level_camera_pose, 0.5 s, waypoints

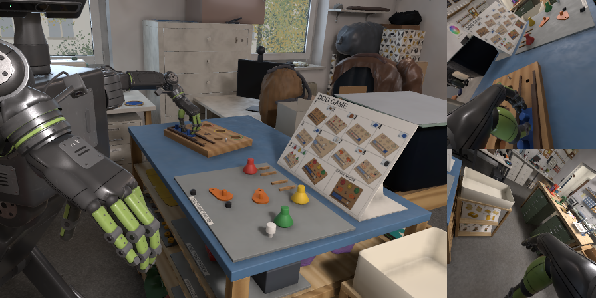R -132 268 366, 0 100 0, 97 0 -25, 96, tips 15 -12 123, 21 106 124, 4 106 125, -13 107 122, -28 104 102. L -129 471 1422, 1 100 0, -90 1 44, 25, tips 15 -27 124, 24 -67 125, 6 -66 125, -10 -41 61, -21 -39 57. Base. Camera 526, 1 36 93, 100 -4 0
R467567342500600500597500475096t500500500i500500500m500500500r500500500l500500500 L468618605501600500410501544025t500500500i500500500m500500500r500500500l500500500 B500500500

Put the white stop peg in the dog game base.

L474611589500600500412500547033t500503500i500496500m500496500r500500503l500500502
